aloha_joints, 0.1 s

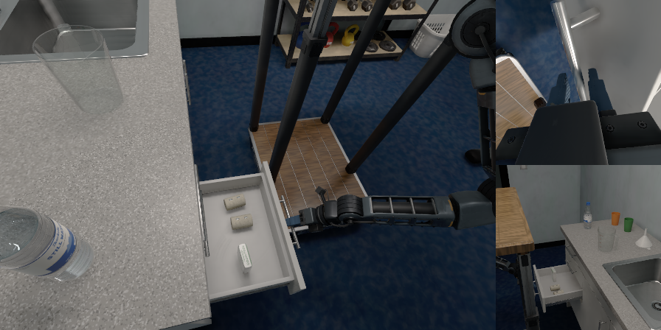R joints -24 52 139 107 149 30 69, 443 -329 36, -21 -57 -80, -1 -81 58, 29. Torso joints 247. Camera 693 -609 858, -52 18 -83, 21 97 8
[-0.419, 0.909, 2.419, 1.864, 2.598, 0.524, 1.212, 0.31, 0.247]

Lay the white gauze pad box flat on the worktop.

[-0.486, 0.943, 2.412, 1.960, 2.570, 0.599, 1.315, 0.35, 0.247]
